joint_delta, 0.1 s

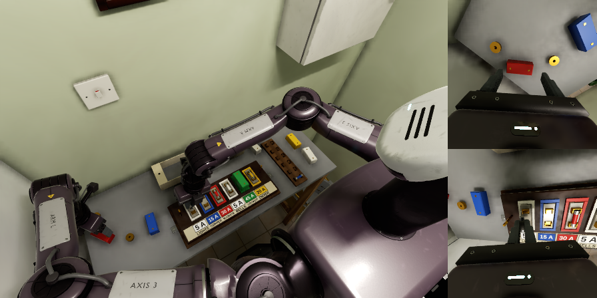R joints 93 -20 -108 67 -61 10 0, 404 232 942, 0 21 -98, 0 -98 -21, 9. L joints 103 65 -126 68 -69 14 -137, 487 536 932, 0 0 -100, -77 -63 0, 82. Torso joints 789. Base. Camera 83 298 1734, 48 -30 -82, -51 -86 2

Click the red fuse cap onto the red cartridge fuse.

R485498506493490482489491 L470487494464528517480500 B500500500
